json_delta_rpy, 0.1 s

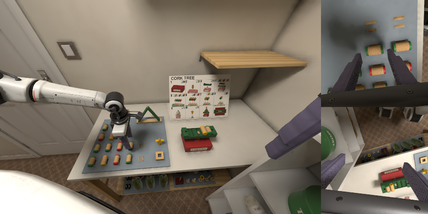R 310 -200 384, 0 0 -100, 0 100 0, 128. L 379 290 69, 0 0 -100, -91 -42 0, 57. Base. Head 20 41. Camera 149 29 569, 71 26 -66, 35 -94 0

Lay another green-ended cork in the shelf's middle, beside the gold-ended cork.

{"left": {"position": {"x": -0.3, "y": 0.2, "z": -2.3}}}
